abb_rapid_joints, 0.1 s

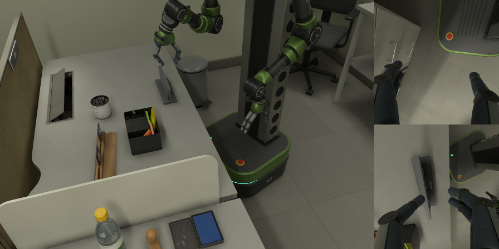R joints -21 -7 134 -21 -97 -144, 402 -127 897, -6 8 -100, -93 37 8, 45, tips 0 -32 145, 12 31 146, -12 31 146. L joints 0 -35 103 0 -98 0, 168 221 606, 17 0 -98, -98 0 -17, 126, tips 0 75 145, 12 -74 147, -12 -74 147. Torso joints 588. Base. Camera 1101 1008 1649, -43 -63 -65, -80 60 -5
T_ROB_R: MoveAbsJ [-20.8,-7.4,133.6,-21.4,-96.8,-144.5], vmax, fine, tool0;
T_ROB_R: g_MoveTo 45.4;
T_ROB_R: Set_thumb [0.0,-31.8,144.8];
T_ROB_R: Set_index [11.5,30.6,146.3];
T_ROB_R: Set_middle [-11.5,30.8,146.4];
T_ROB_L: MoveAbsJ [-0.1,-35.1,102.9,-0.1,-97.8,-0.1], vmax, fine, tool0;
T_ROB_L: g_MoveTo 126.1;
T_ROB_L: Set_thumb [0.0,75.2,145.4];
T_ROB_L: Set_index [11.5,-74.1,146.5];
T_ROB_L: Set_middle [-11.5,-74.1,146.5];
Set_torso [588.5];
Set_base [0.0,0.0,0.0];

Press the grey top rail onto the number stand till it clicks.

T_ROB_R: MoveAbsJ [-33.1,-7.2,137.4,-27.5,-104.6,-137.1], vmax, fine, tool0;
T_ROB_R: g_MoveTo 48.7;
T_ROB_R: Set_thumb [0.0,-33.2,145.7];
T_ROB_R: Set_index [11.5,32.7,146.0];
T_ROB_R: Set_middle [-11.5,32.6,146.2];
Set_base [0.0,0.1,0.0];
